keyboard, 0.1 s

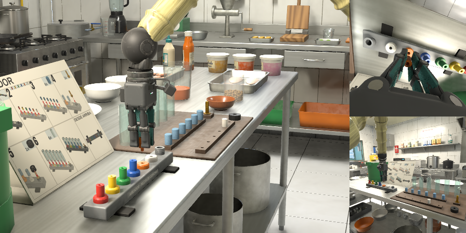R -83 401 1385, 1 100 0, -33 0 -94, 13. Base. Camera 1388, 0 24 97, 100 1 0

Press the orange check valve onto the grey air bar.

> f8 s1 x13
